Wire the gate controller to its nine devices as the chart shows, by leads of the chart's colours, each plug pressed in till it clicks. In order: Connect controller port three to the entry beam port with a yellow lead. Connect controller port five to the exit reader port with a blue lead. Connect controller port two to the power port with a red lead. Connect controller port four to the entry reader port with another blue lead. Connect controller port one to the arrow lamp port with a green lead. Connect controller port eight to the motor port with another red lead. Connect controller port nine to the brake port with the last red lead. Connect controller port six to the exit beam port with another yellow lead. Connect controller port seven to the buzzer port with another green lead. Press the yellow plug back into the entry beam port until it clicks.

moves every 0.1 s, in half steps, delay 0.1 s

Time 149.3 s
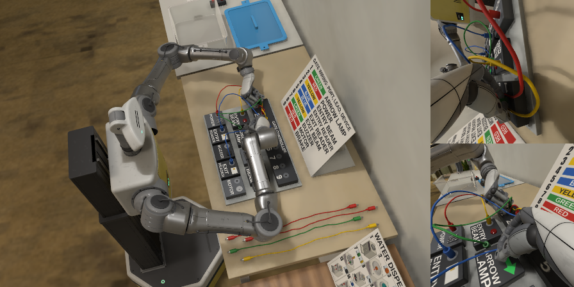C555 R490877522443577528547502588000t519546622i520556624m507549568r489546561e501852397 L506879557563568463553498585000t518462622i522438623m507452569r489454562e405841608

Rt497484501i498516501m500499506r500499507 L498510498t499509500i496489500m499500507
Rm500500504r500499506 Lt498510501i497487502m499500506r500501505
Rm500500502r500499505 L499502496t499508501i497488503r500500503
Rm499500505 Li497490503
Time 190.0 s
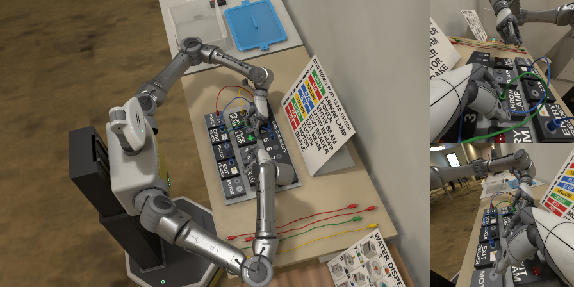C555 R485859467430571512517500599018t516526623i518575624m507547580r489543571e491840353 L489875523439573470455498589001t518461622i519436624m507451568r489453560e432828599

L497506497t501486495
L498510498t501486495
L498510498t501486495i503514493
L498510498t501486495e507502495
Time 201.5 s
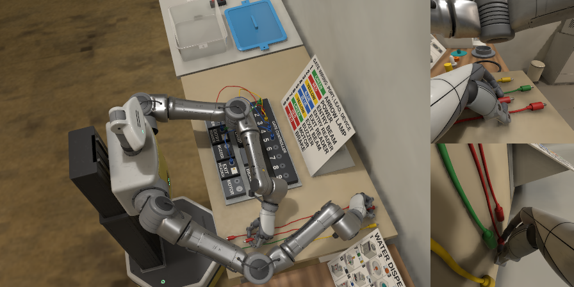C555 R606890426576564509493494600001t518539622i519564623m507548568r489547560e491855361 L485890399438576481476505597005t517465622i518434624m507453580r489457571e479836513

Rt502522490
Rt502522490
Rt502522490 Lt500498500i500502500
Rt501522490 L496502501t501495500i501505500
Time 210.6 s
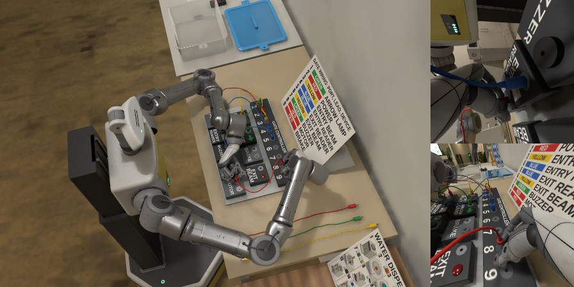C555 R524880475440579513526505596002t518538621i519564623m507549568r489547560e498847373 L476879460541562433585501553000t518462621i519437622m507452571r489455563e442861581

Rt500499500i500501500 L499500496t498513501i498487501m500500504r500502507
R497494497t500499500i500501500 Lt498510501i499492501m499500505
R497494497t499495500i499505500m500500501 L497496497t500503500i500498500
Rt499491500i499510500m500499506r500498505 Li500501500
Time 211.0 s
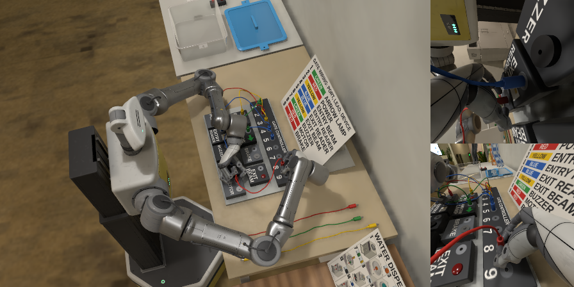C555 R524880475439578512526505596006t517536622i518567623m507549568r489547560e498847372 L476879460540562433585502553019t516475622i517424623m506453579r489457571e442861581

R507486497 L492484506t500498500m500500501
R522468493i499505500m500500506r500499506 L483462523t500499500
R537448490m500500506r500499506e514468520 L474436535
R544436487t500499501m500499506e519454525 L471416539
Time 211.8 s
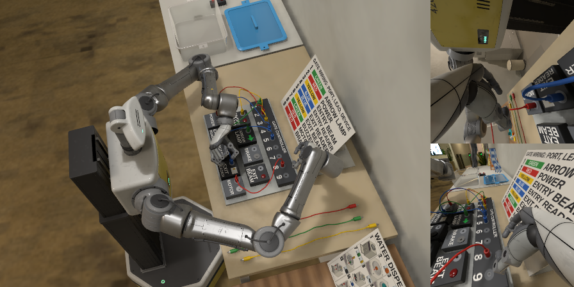C555 R536861472442581512526504597017t516527622i517575623m507547580r489543571e502836376 L469854469540567437582505557017t516473622i517425623m506453580r489457571e440845590

R513416487501492469500 L524404475511482533500
R509418486499492467500 L549420472511482531500
R513422480499490467500 L575444476513482532500
R523426472499492467500 L593472480513482532500
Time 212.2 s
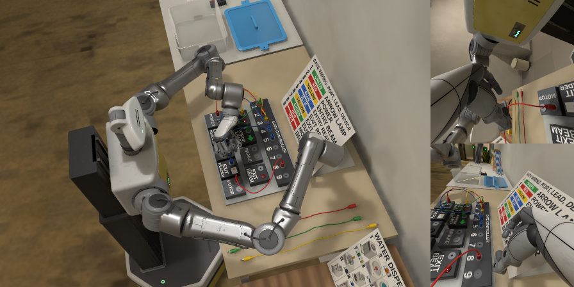C555 R540845469461592509521499598017t516527622i517574623m507547580r489543571e502825375 L476837466530580448571518568017t516473622i517425623m506453580r489457571e451827585

R533440464499492467500 L599496479511482531500e549482447
R543456454499492467500e496470489 L600510475512480529500e549486439
R549476447499490467500e497480487 L585512458514480530500e553484430
R552490442500490465500e494488480 L560510432514480530500e553478420
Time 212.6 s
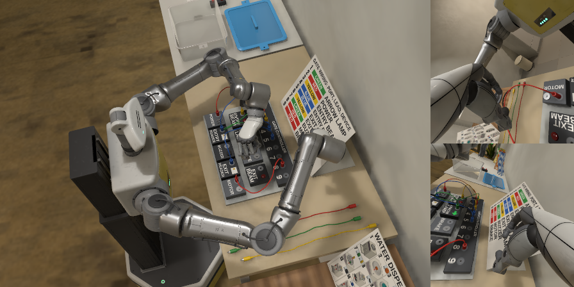C555 R551833460486599507513495599017t516527622i517574623m507547580r489543571e501816371 L498836460513591460554527580017t516473622i517425623m506453580r489457571e464820569

R552506442499492467500 L524510411514480528500e547476420
R554508442499492467500 L489504403514480528500e539474425
R552514444499492467500 L462500405514480528500e529470437
R549522445500492465500 L449498409512480529500e523472442
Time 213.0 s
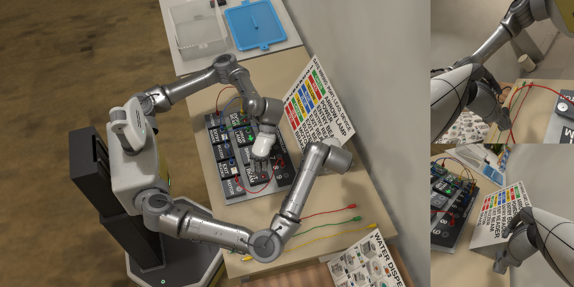C555 R563835449509599506505493600017t516527622i517574623m507547580r489543571e499817365 L498838442497596471536528589017t516473622i517425623m506453580r489457571e473814553

R546534449500492465500 L444504410512480529500e522476439
R543546452499492467500 L444514412512480529500e520482439
R538556457499492467500 L445526416512480529500e517490440
R531564464500492465500 L448540421512480529500e515498444
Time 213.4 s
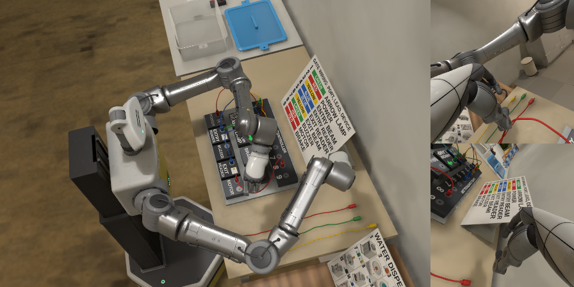C555 R573842440529595507498493600017t516527622i517574623m507547580r489543571e497822360 L488839427481596478520525595017t516473622i517425623m506453580r489457571e476809544

R523570470500492465500 L452556430509480531500e514510446
R518574473499492467500 L459570437509480531500e513524450
R517578477499492467500 L466584449511482531500e510536457
R517580479500492465500 L472594459512482529500
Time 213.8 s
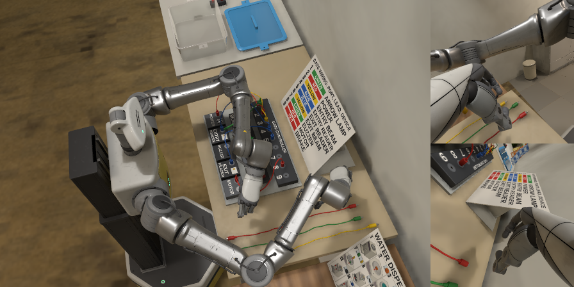C555 R580859433553584509490496599017t516527622i517574623m507547580r489543571e491835351 L477854411460590483499518598017t516473622i517425623m506453580r489457571e479810529

R517580479502492466500 L475598466512480529500
R518576482500492465500 L476596470512480529500
R518576486499492469500e490538500 L475594474510482529500e503556470
R519572490499494475500e486546507 L474590478509484525500
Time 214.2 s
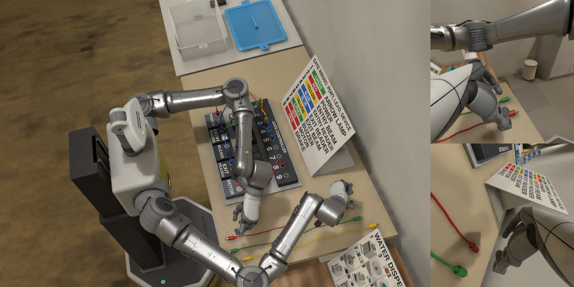C555 R584873430569571512484498599017t516527622i517574623m507547580r489543571e486845347 L473871406445582485485508599017t516473622i517425623m506453580r489457571e480818524

R518560494500496484500 L477576483507488516500
R513548499 L478558489
R510526502 L484532496
L490514500
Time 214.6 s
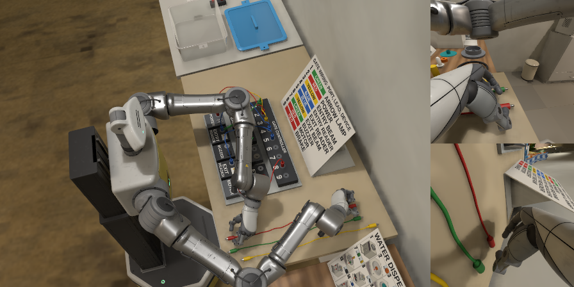C555 R589885429575565514481500598017t516527622i517574623m507547580r489543571e484853349 L468886402438577484478502598017t516473622i517425623m506453580r489457571e480826519

L496502501500500500500
hold
hold
hold
hold
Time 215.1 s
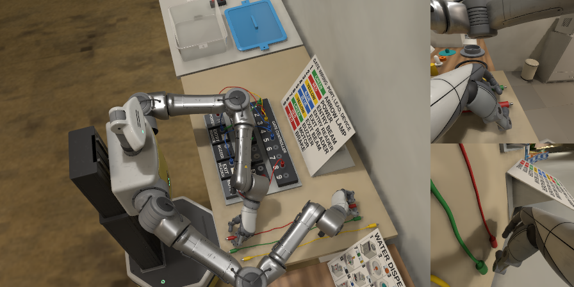C555 R589885429575565514482500598017t516527622i517574623m507547580r489543571e484853349 L468886402437576484478502598017t516473622i517425623m506453580r489457571e480827519

R497498503 L498498502
hold
L498500502
L498500502
hold
Rt500502500i500499501 L498500502t500498500i500501500
R498512502500496498500t501505500i501496501 L498512500500508500500t501495500i501505500
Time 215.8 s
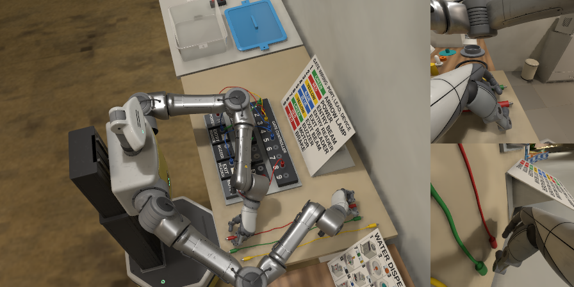C555 R589885429575565514482500598017t516527622i517574623m507547580r489543571e484853349 L468886403438576484478502598017t516473622i517425623m506453580r489457571e480827519

R498524502500492498500t501505500i501495500 L498526498500514500500t501495500
R498526500t501505500i501494500 L497526497t501495500i501505500
R498516500t501505500i500494500 L496516499500504500500t501495500i500505500
Rt501505500i500495500 L498508502t501495500i500505500
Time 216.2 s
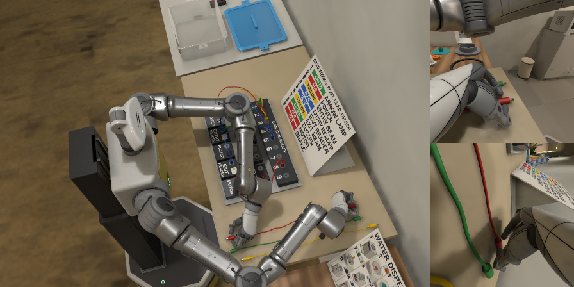C555 R589890429575564517478500598009t517533622i518569624m507547580r489543571e484855350 L468891402436576488484502599009t517468622i518430624m506453580r489457571e480834517

Rt501505500i500495500 Lt501495500i500505500
Rt501505500i501494500 L498502500t501495500i501505500
Rt500501499i500498499 Lt501496500i501505500
R498500500t501509496i502491495m500500498r500500499 Lt500497499i500504498
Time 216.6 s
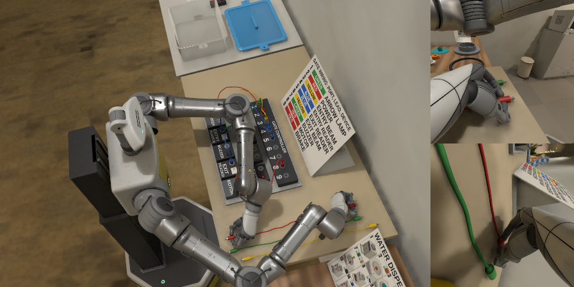C555 R589890430575564517478500598002t517537623i518564625m507547580r489543571e484855350 L468891403436576488484502599002t517463622i519435624m506453580r489457571e480834517

Rt502518492i504483489m500500496r500500497 Lt501488495i502512493m500500498r500499497
Rt503524489i505478486 Lt502479491i504520488m500500496r500500497
Rt502523490i503479487m500500497r500500497 Lt502477490i504521487r500500497
Rt502522491m500500497r500500497 Lt501483494i503516492m500500497r500500497
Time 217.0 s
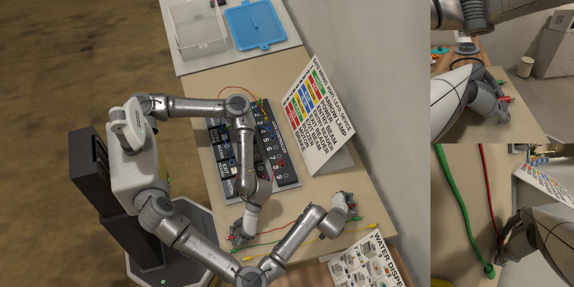C555 R589890430575564517478500598000t518539621i521563623m507547576r489543568e484855350 L468891402436576488484502599000t518461621i519437623m507453577r489456569e480834517

Rt502523490i503479488m500500497r500500497 Lt501487496i502512495m500500497r500500497
Rt502523490m500500497r500500497 Lt500490497i501510496m500500497r500500497
R498496502t503523490m500500497r500501497 L498494500t501486495i503514493m500500497r500499497
R492476500t502522490i503479488m500500497r500501497 L505470503500500498500t501484493i503516491m500500497r500499497
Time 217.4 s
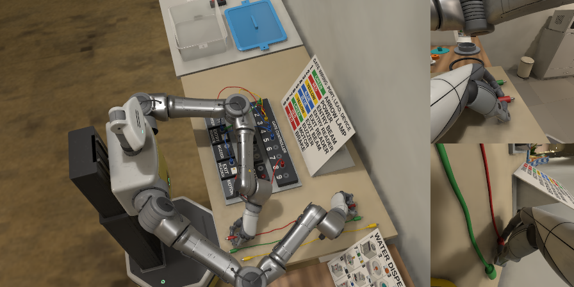C555 R589890429575564517478500598000t518539622i520563623m507547573r489544565e484855350 L468891402436576488484502599000t518461622i519437623m507453574r489456566e480834516

R484448498502500502500t503522490m500500497r500501497 L512440509499502496500t501485494i503515492m500500497r500499497e504468509
R474420498502504511500t502517493i502483492m500500497 L521412517495508487500t501490497i502510496m500500497r500499497e504454519
R467410501503508523500t501512496i501489495m500501497r500501498 L526396522489514477500t501491497i502509496m500499497e505450526
R465408502504510530500t501511496 L529394527488516473500t501489496i502511495r500499498e502450529
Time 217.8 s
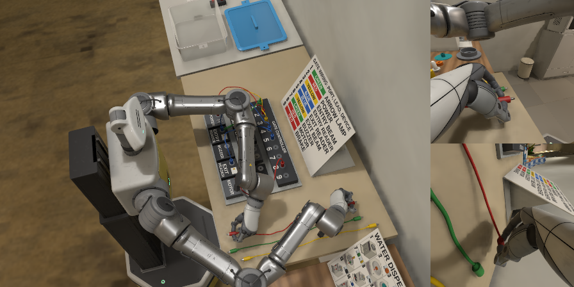C555 R586881429573566516479499598000t518539622i521563623m507547569r489545562e484850347 L471880404440579489487504599000t518461622i519437623m507453570r489455562e480827519

R465408502503510531500t502513495i499487493m500501499r500502499 L531394527488518473500t501487495i502513493m500498499r500499499e500458527
R465402500503510531500t502516493i502485492m500501500e513458507 L533392526488518473500t501485494i502515492e497458524
R461408501505510532500t502518492i503483491e515444505 L531396527488518473500t502482493i503517490e496462520
R463410500505510532500t503521490i503481489 L533394528488518473500t502480491i504519489e496462518
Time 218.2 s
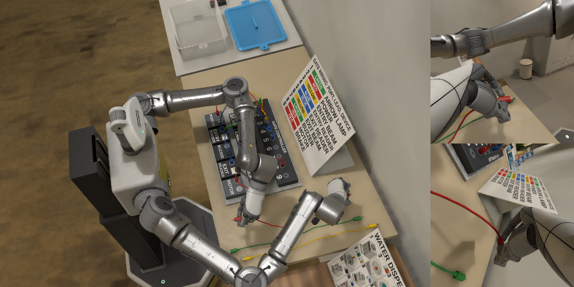C555 R578863429559580513488493599001t518539622i519563623m507548567r489547560e486840345 L479859410456589487501515599001t518461622i519437623m507451568r489454560e480816525

R463406500503510531500t503523489i504479488 L532394532488518473500t502478490i504521487e496466518
R461410501503510531500t503523489i504479488 L530402541488516473500t502478490e494472525
R460410503505512532500t503522490 L529410556488516473500t502478491i504521488e492476537
R455416510505512532500t503522490 L524428575488518473500t502479491i503521488e485486558
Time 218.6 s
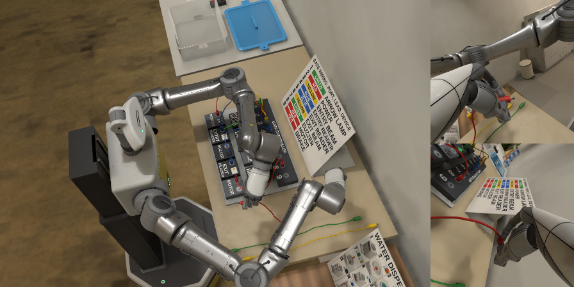C555 R569843429539591512499488599001t518539622i520563623m507549568r489547560e488824346 L487835418475595482518523596000t518461621i520437623m507451568r489454560e478806532

R448422521505510532500t504523490 L518446594488518471500t502479491
R441438536503510531500t504523489 L511470607488518473500t502479490
R436452547503510531500t504523489 L506486612488518473500t502479490
R432470555505510532500t503523489 L503496615490518473500t503479490e467532593
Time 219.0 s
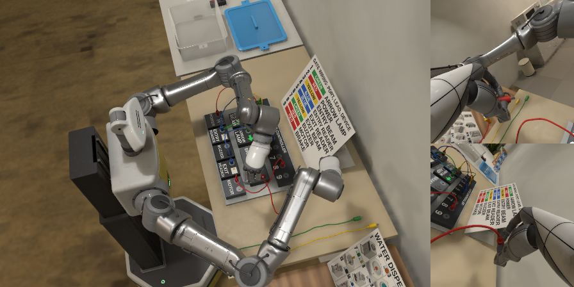C555 R559829433521597513508485599001t518539622i519563623m507549568r489547560e490818347 L492826434490597476533526591000t518461622i520437623m507451568r489454560e475806545

R433482559505510532500 L503498615490516473500t503479490e458532595
R433490563505510532500 L501498615490516473500t503479490e456536588
R435496563505510532500 L501500613490518473500t503479490e451538583
R435500563505510532500 L503500613490518473500t503479490e450536575
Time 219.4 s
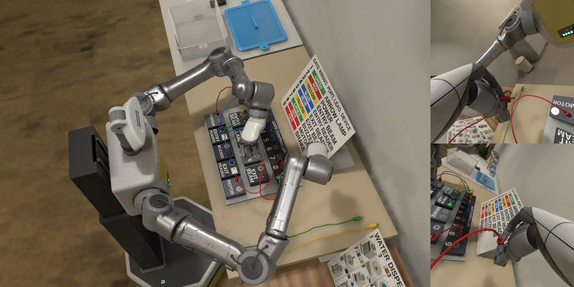C555 R544825446500599515519486597001t518539622i519563623m507549568r489547560e492815351 L493825458507594468549525584000t518461621i520437623m507451568r489454560e466812565

R435508561505510532500 L503502613490518473500t503479490e447540570
R443530555505510532500 L503508613490518473500t503479490e444544567
R451552546506510530500 L502520609490518473500t503479490e441548563
R469574528506510530500 L504546593490518473500t503479490e444556551
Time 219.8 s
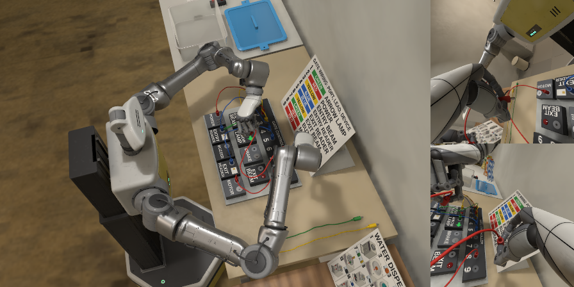C555 R529829460476595519531489595001t518539622i519563623m507549568r489547560e495818356 L495825485523587456565519573000t518461621i520437623m507451568r489454560e451822585

R483588513505512532500t503520491i503481490 L502576572490518473500t503479490
R495596503505512532500t503519491i503482490 L501600543490518473500t503479490
R500598498506510530500t502514494i501487494m500500499r499500499 L498614520490516473500t503479490
R503598495506510530500t502510496i499491496 L497616505490516473500t503479490e461590508
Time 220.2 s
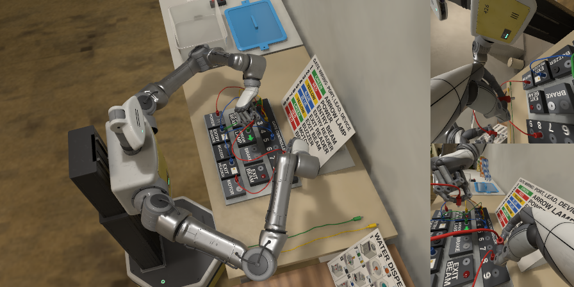C555 R526845464460588524539493592001t518539622i521563623m507549568r489547560e494827355 L496838497533578447576512564000t518461621i520437623m507451568r489454560e442834591

R501596494504510530500e493556505 L496614501490516473500t503479490e463586502
R501586496503508521500 L496604499491514477500t503479490e468574497
R500576498501506513500t503513495i502489495m500500501r500500501 L496592499493510484500t503479490
R498560498t503515494i502487493 L497572497t503479490
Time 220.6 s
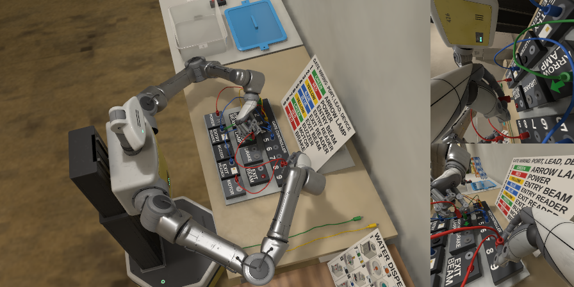C555 R526864464445578529546499589002t518538622i519563623m507549567r488547559e492838355 L496861498540566436584502554000t518461621i520437623m507451568r489454560e434852592

R499542496t503510496i502491496 L498550498t503479490
R499522496 L498524498t503479490
Lt502483493i502516491m500500499
Ri501491496 Lt502489496i501511495r500499499
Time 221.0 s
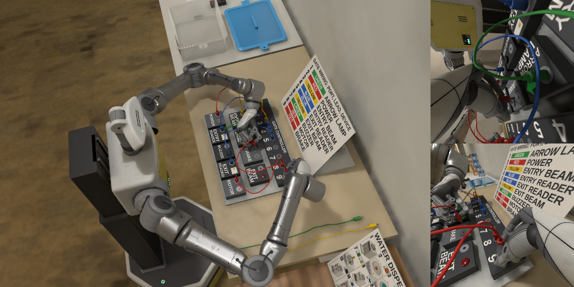C555 R526874464443577530547500588002t518538622i519563623m507549568r488547560e491844355 L496873498541564435585500553000t518461621i519437623m507451568r489454560e431859591

Lt502491497i502509496
hold
Lr500500501
L497500495
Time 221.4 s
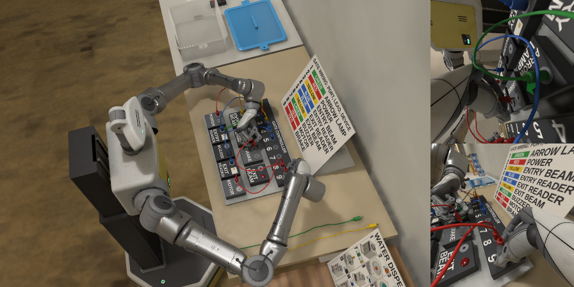C555 R526874464443577530547500588002t518538622i519563623m507549568r488547560e491844355 L496872498541564435585500553001t518461622i519436623m507451567r489453559e431858591

R499500496
L499498496
hold
hold
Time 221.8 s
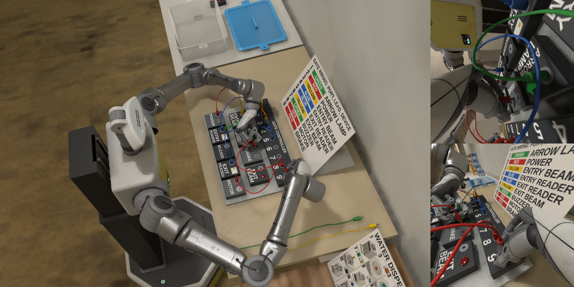C555 R526874463443577530547500588002t518538622i519563623m507549568r488547560e491844355 L496873498540564435585500553001t518461622i519436623m507451567r489453560e431859591

hold
hold
hold
hold
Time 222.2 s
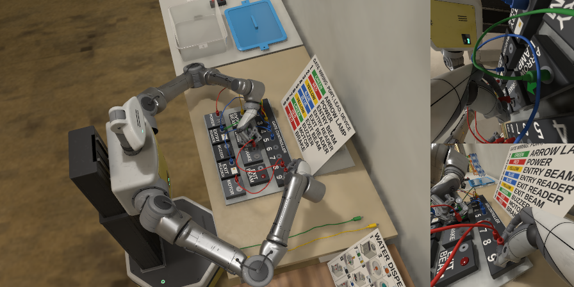C555 R526874463443577530547500588002t518538622i519563623m507549568r488547560e491844355 L496872498540564435585500553001t518461622i519436623m507451567r489453560e431858591

hold
R500504498494500499500 L498504498499500504500
R503512497490500498500 L499510496496500509500
R500514498492500498500 L499512496
R498512498 L500512498
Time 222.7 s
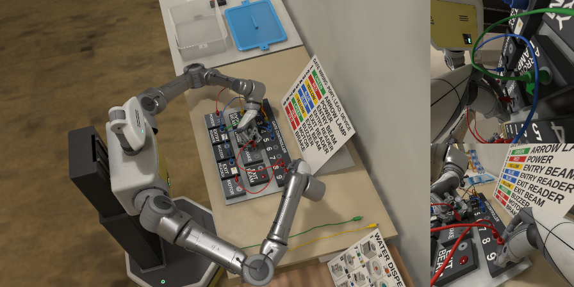C555 R527876463444578527547504588002t518538622i519563623m507549568r488547560e492843356 L496874497538565434585505553001t518461622i519436623m507451567r489453560e431860590

R497510497 L498510500
R498510498 L498508500
Rt503512496i502490496 L498506498
R498504498t503514494i502488494
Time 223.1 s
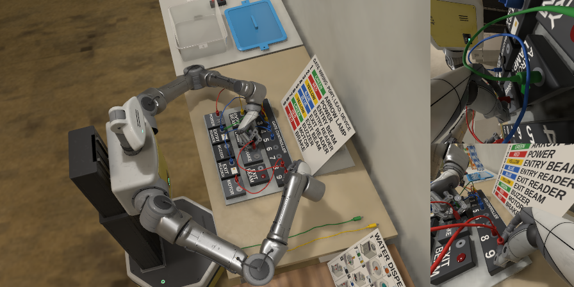C555 R527878463444579526547504588002t518538622i519563623m507549568r488547560e491844356 L496876498538564434585505553001t518461622i519436623m507451567r489453560e431861590

Rt503516494i503486493 Lt502488495i502511494m500500501
Rt503519492i503484491 Lt502486494i502514493
Rt504521491i504482490 Lt503483493i503516492
Rt504523489i504480488 Lt503481492i503518491
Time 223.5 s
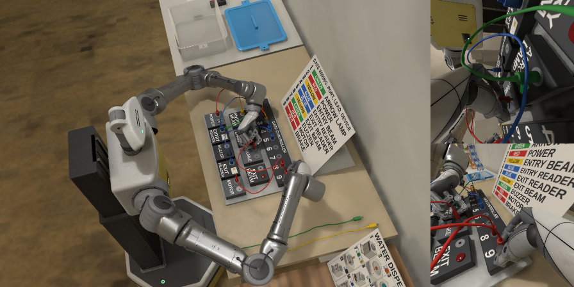C555 R527878463444579526547504588001t518539622i519563623m507549568r488547560e491844356 L496876498538565434585505553001t518461621i519436623m507451568r489453560e431861590

Rt504523489 Lt503479491i504520489
Rt504523489 Lt502478490i501522487
Rt503518493i503485493 Lt502478490
Rt503518492i503484492 Lt502480491i503520489
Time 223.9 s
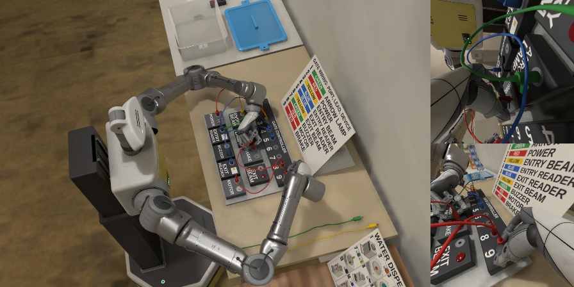C555 R527878463444579526547504588001t518539622i519563623m507549568r488547560e491844356 L496877498538565434585505553000t518460622i520437623m507451568r489453560e431861590

Rt504521491i504482490 Lt502478490i504521488
Rt504523489i504480488 Lt502477489i504522487
Rt504521491i504482490 Lt502477489
Rt503519491i503483491 Lt502483493i502517491m500500499
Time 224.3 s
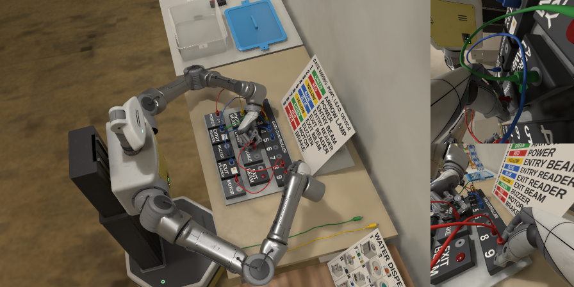C555 R527878463444579526547504588001t518539622i519563623m507549568r488547560e491844356 L496877498538565434585504553000t518461622i520437623m507451568r489453560e431861590

Rt503514495i502489495m500500499r500500499 Lt501488496i500512495r500500499
Rt502510496i501492496 Lt501490496i499510495
Rt503510496 Lt501487495i499513494
Rt503510496 Lt501489496i502511495
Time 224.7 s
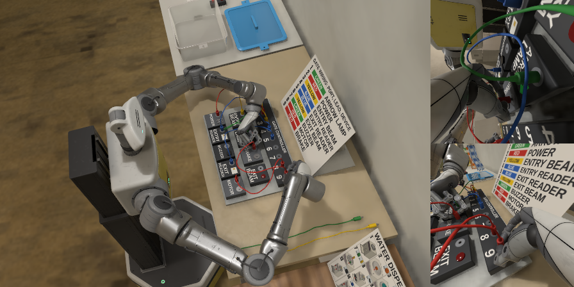C555 R527878463444579526547504588001t518539622i519564623m507549567r488547559e491844356 L496877498538565434585505553001t518461622i519437624m507451567r489453559e431861590

Rt503510496m500500501r500500501 Lt501489496r500500501
Lt501489496
L498498498t501489496m500500501
hold
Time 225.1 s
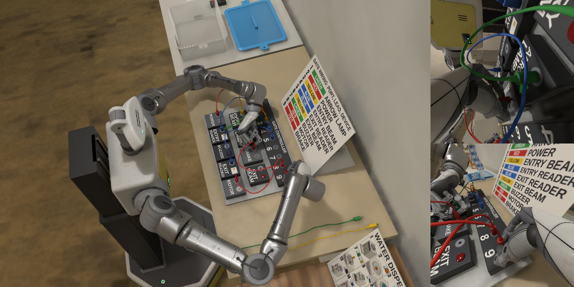C555 R527878463444579526547504588001t518539622i519564623m507549568r488547560e491844356 L496877498538565434585505553001t518461622i520437624m507451567r489453560e431861590

hold
hold
hold
hold
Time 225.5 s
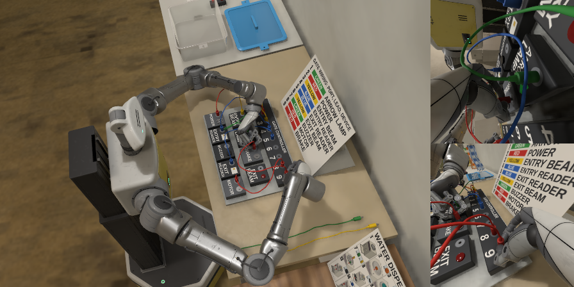C555 R527878463444579526547504588001t518539622i519564623m507549568r488547560e491844356 L496877498538565434585505553001t518461622i520437624m507451568r489453560e431861590

R498504498 L498504498
R498510498 L498510498
R498516498t503511496i502490496 L498514498t501488496i501512494
R498518498t503514495i502488495 L498516498t502486495i502514493
R498520498t503516494i502486494 L499518496t502483494i503516492
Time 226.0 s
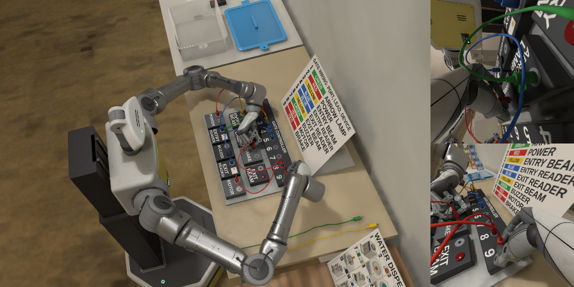C555 R527879463444579526547504588001t518539621i519563623m507549568r488547560e491845356 L496878498538564434585504553001t518461622i519437623m507451568r489453560e430862590

R498518498t504518493i503484493 L501518496t502481492i503518490
Rt504521491i504482491 Lt502479491i502520488
Rt504523490i504480490 Lt503477490i500522487
Rt504523490 Lt503477490
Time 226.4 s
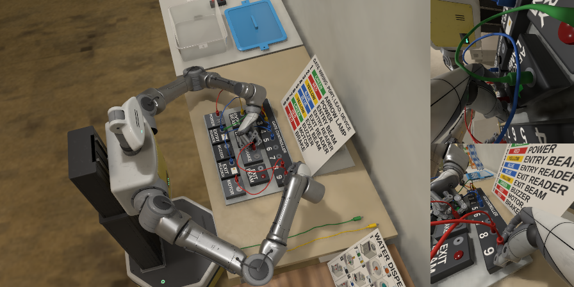C555 R527880463444579526547504588001t518539621i519563622m507549568r488547560e491846356 L496879498538564434585504553000t518461622i523438623m507451568r489453560e430863589

Rt504523490 Lt504477490
Rt504523490 Lt504476490i505521488
Lt504476489
hold
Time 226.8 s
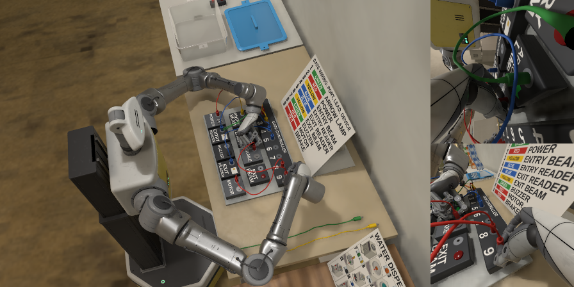C555 R527880463444579526547504588001t518538621i519563623m507549568r488547560e491846356 L496879498538565434585504553001t518461622i519438623m507451568r489453560e430863589

hold
Rt503516494i503487494 L499502496t502484494i503514493
R498508498t501504499i501497499 Lt501496499i501504499
R497506497t500499500i499500500 L499500496t500501500i500499500
R496502499i499501500 L499498496
Rt500499500i499501500 L501498496t500501500i499499500
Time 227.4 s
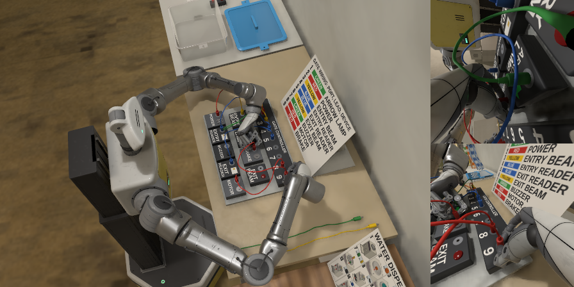C555 R527881463444579526547504588003t518537621i519564623m507549568r488547560e491846356 L496879498538565434585504553003t518463622i519436623m507451568r489453560e430863589

R497498497t500499500i500501500 L499496496t500501500
Rt499496500i499504500 L498496498t499504500i499497500
R501494496t499491500i499509500m500499505r500498504 L498492502t499508500i499492500m500501504r500502504
R510482492i499510500m500498508r501497507 L488474516t498510500i498488500m500502508r500503507
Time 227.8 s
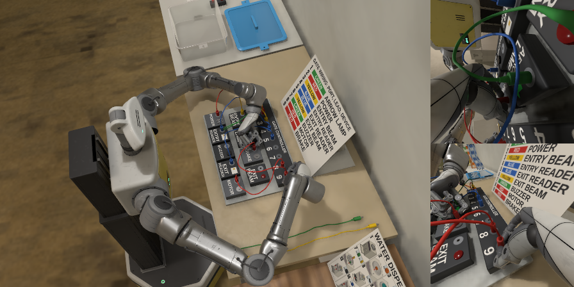C555 R527881463444579526547504588010t517533621i518568623m507549569r488546561e491846356 L496879498538565434585504553008t517466622i518432623m507451569r489453561e430862590

R523464487t499494501i499506501m500498508r501497507 L479450530t499507500i499493500m500502508r500503507
R533450481m500500506r500499506 L473424539m500501507r500501506e485454531
R535440479m500500505r500500504 L471406537502500502500m500500505r500501504e491440531
R535434479r500500503 L476394523504494511500r500500503
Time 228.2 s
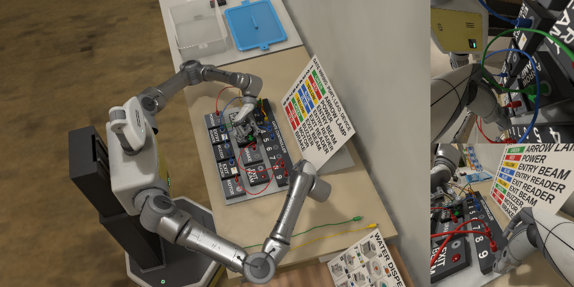C555 R532873461444579526547504588018t516527622i517575624m507547577r489544569e492842357 L492867504538565434585504553018t516473622i517425624m507453578r489456569e427857594

R531430480500498498500 L485388505508488520500
R525428481497496487500e514456511 L491388484510486527500r500500501
R520424484495494474500e511446505 L498390465512484529500
R511422486495492468500 L498406438512482529500
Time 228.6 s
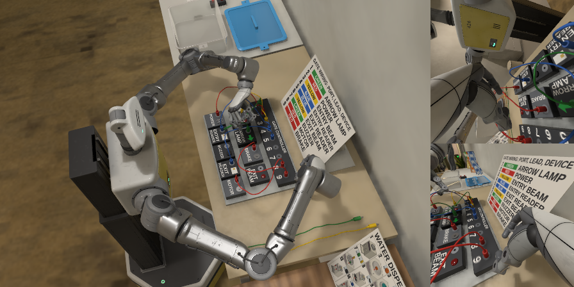C555 R539859457449582524546502589018t516527622i517575624m507547580r489543571e495834358 L489845505533574441578513561018t516473622i517425624m507453580r489456571e430842597

R507420485495492468500 L497428413510482529500e570438462
R508422481495492468500 L497456395510482529500e572448453
R513426476495492468500 L499480385510482527500e574464443
R520436468494490470500 L498496381510482527500e574474435
